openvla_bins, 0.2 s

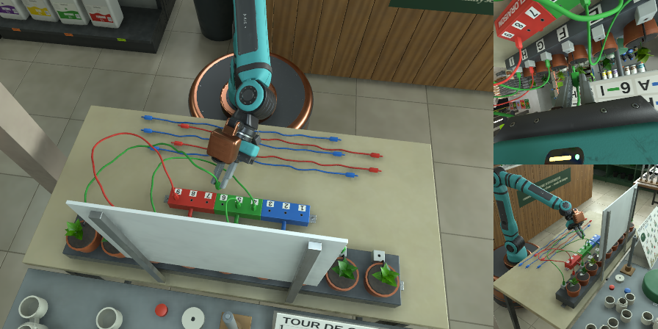R -69 43 947, -41 91 8, 87 41 -25, 15. Camera 1023, -2 -48 -87

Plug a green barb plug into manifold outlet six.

128 128 128 128 128 128 0
